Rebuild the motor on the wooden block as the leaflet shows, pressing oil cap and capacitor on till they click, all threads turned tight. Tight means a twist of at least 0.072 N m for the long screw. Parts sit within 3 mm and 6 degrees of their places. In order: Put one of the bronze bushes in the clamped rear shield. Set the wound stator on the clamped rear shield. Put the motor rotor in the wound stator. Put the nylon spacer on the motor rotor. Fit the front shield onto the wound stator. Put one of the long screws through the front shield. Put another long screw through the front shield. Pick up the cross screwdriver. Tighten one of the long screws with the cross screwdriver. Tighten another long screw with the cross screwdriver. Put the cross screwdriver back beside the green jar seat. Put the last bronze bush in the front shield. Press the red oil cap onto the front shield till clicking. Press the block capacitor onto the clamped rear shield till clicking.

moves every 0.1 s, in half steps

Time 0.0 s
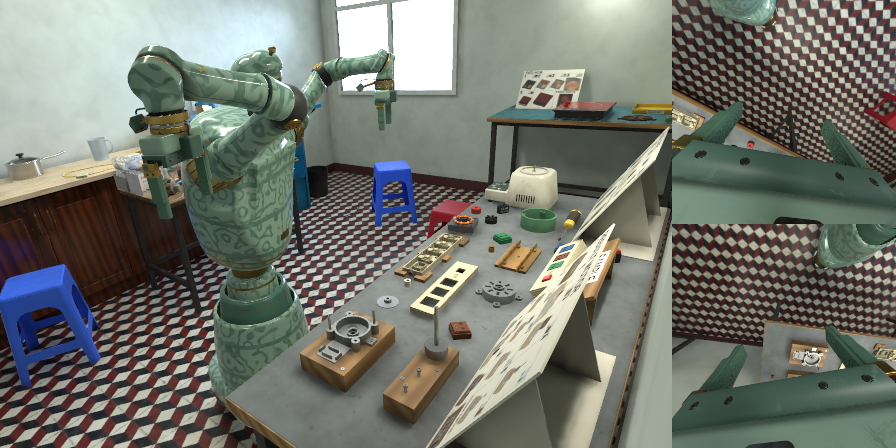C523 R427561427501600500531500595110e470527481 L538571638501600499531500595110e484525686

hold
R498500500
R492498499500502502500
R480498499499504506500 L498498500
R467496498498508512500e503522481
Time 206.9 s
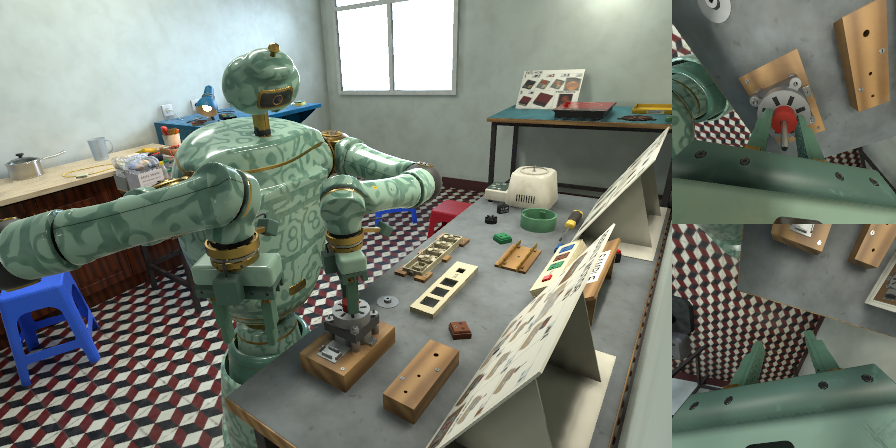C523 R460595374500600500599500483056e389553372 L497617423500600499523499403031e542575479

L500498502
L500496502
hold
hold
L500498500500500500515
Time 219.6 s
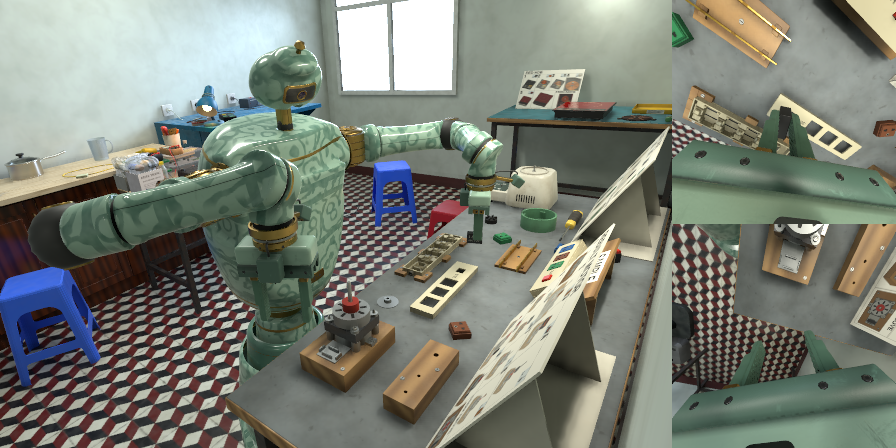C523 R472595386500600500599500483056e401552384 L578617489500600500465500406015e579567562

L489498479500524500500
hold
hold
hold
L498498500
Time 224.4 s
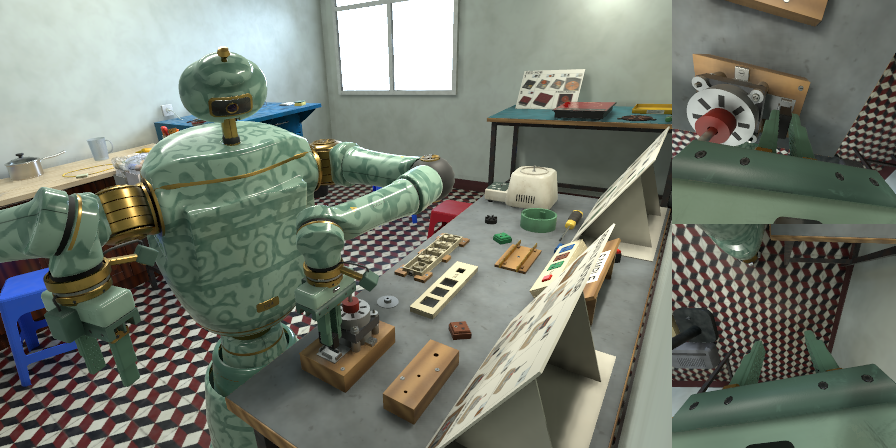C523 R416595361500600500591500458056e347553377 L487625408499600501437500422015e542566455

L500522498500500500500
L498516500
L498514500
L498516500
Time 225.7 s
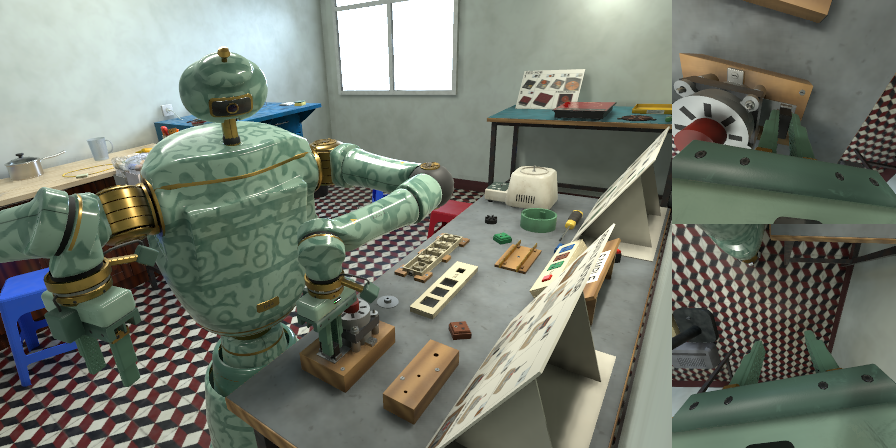C523 R416595361500600500591500458056e347553377 L487629408500600501437501422015e541569454

hold
hold
L498498498498500502512
L498500498
hold
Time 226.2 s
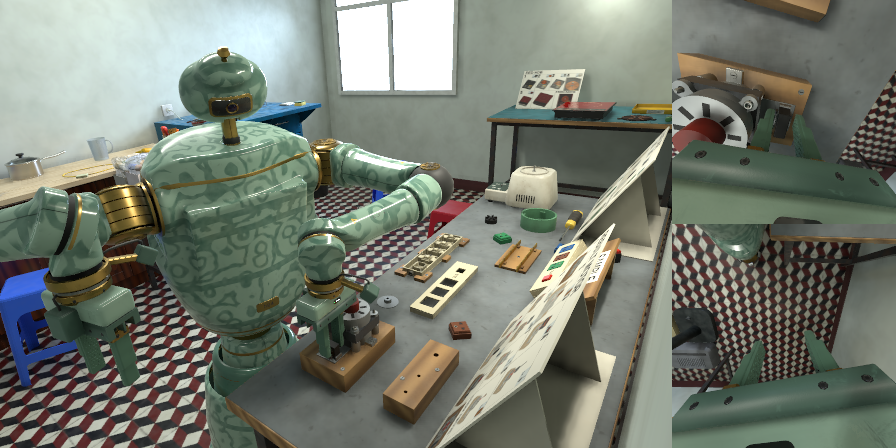C523 R416595361500600500591500458056e347552377 L486629408499600501437500422027e541570455

L500496502
L500480502
L500458502
L500430500
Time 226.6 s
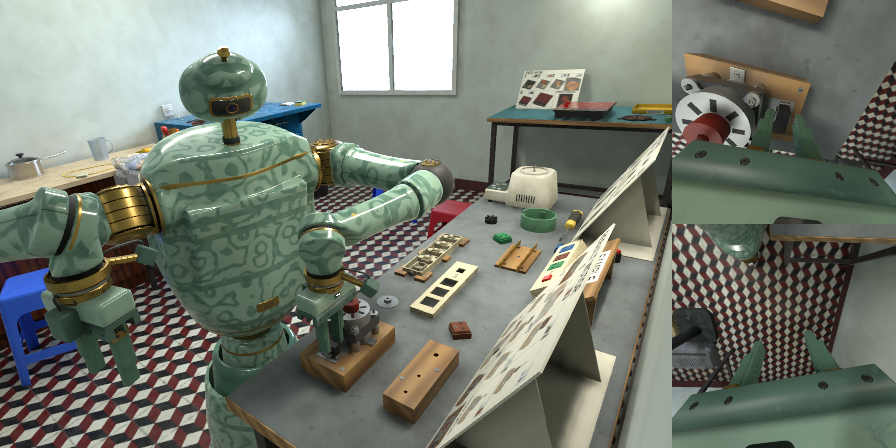C523 R416595361500600500591500458056e347553377 L487625408499600500437499422027e542567455

L497408505
L483398525
L468400545
L461412554
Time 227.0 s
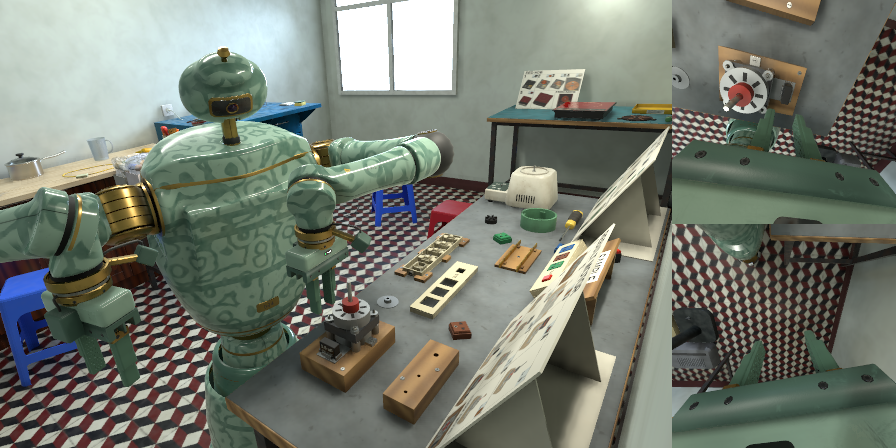C523 R416595361500600500591500458056e347553377 L483605413499600500437499422027e541551457

L461430554
L470450543
L480468529502500500500
L490484514
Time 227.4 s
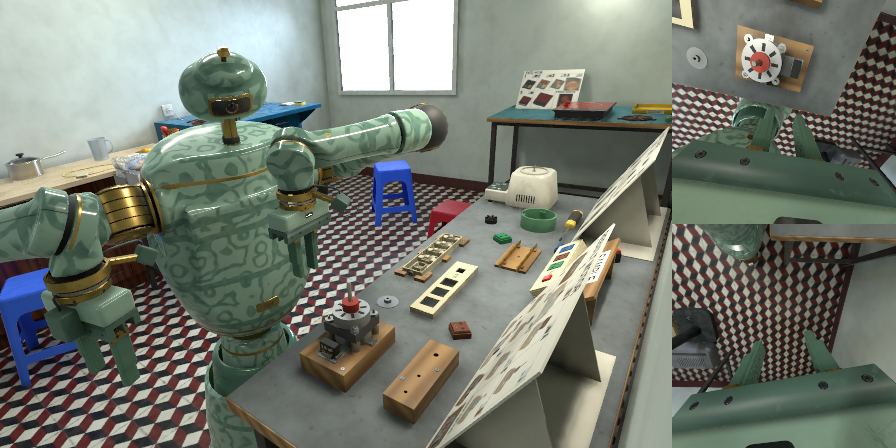C523 R416595361500600500591500458056e347553377 L477593422499600500437499422027e539540459

hold
L498500502
hold
hold
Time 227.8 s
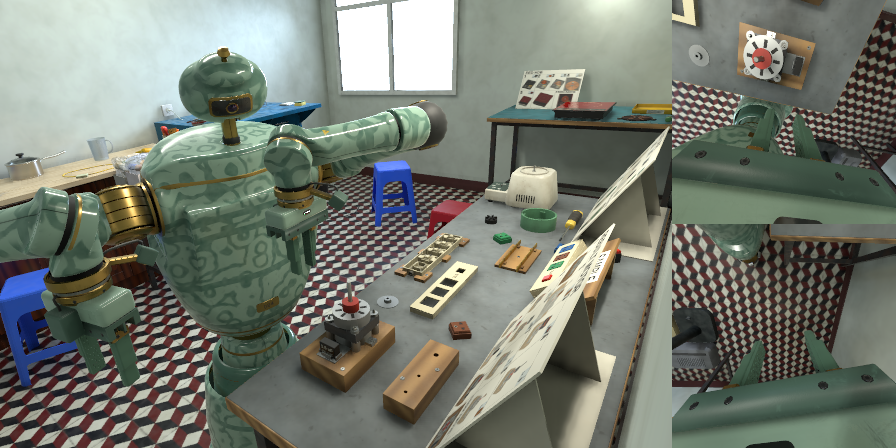C523 R416595361500600500591500458056e347553377 L476593422499600500437500422027e539539459

hold
L500498500
hold
hold
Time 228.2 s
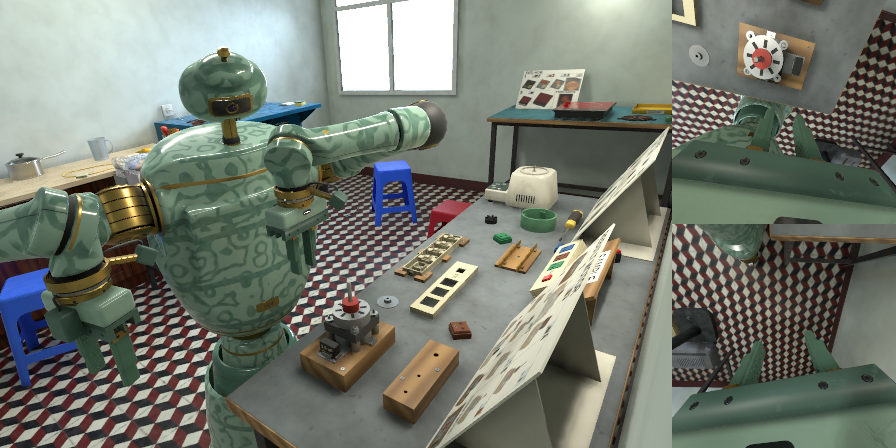C523 R416595361500600500591500458056e347553377 L476593422499600501437500422027e539539459

hold
hold
hold
hold
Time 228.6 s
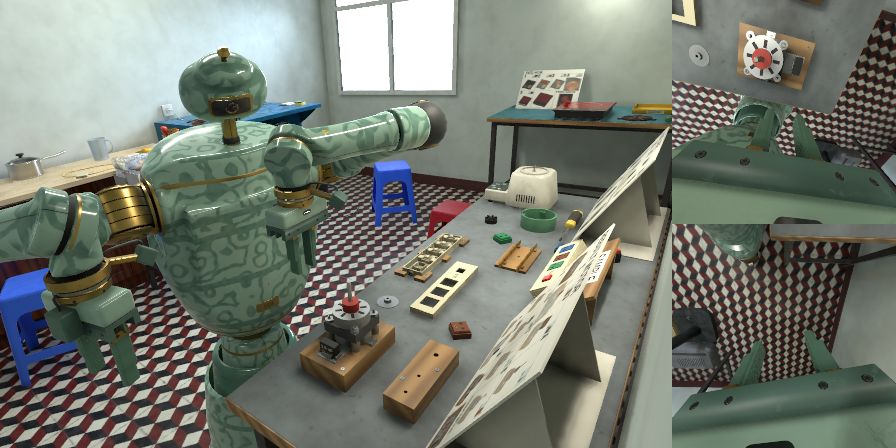C523 R416595361500600500591500458056e347553377 L476593422499600501437500422027e539539459

done
